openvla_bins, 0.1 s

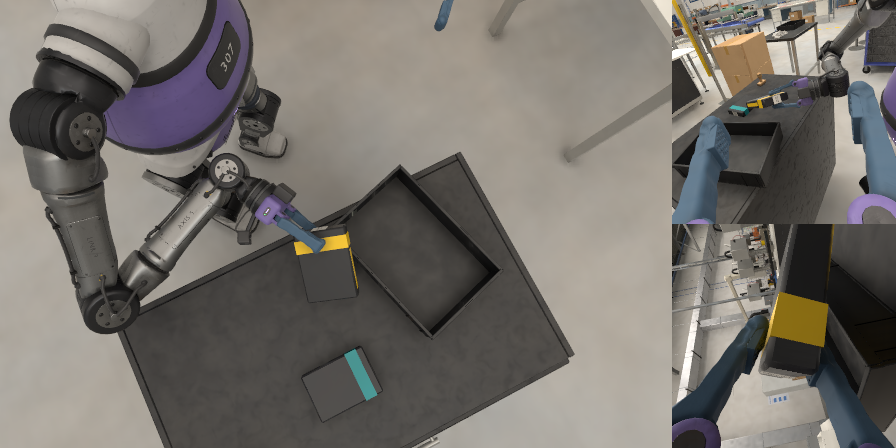R -34 31 894, 79 61 1, 16 -23 96, 27. L 121 -356 757, -54 84 -7, -84 -54 3, 100. Camera 1025, 0 -17 -99

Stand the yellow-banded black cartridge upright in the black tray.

144 130 119 141 130 133 0 128 128 128 128 128 128 255
